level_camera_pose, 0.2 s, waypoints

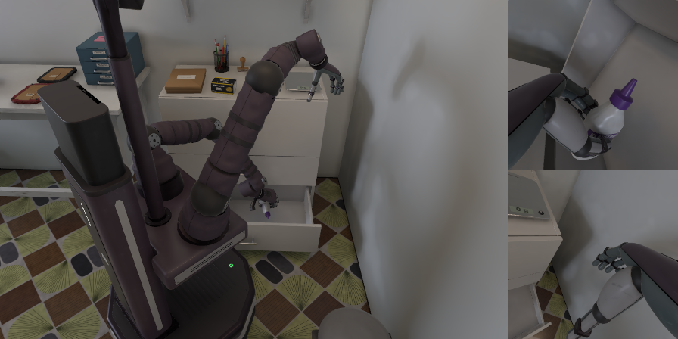R 265 589 1230, 0 100 0, 80 0 60, 114, tips 15 -24 137, 21 109 141, 4 109 141, -13 110 136, -28 111 118. L 77 1300 1341, -1 90 44, -100 0 -4, 36, tips 15 -5 141, 21 -56 141, 4 -55 141, -13 -53 137, -27 -51 121. Camera 1517, 0 62 79, 100 0 0
R566647558500600500580500560114t500500500i500500500m500500500r500500500l500500500 L519825585499590544400500496036t500500500i500500500m500500500r500500500l500500500

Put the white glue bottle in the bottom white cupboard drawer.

L519826585499590544400500497021t496483497i499512495m500507497r500504498
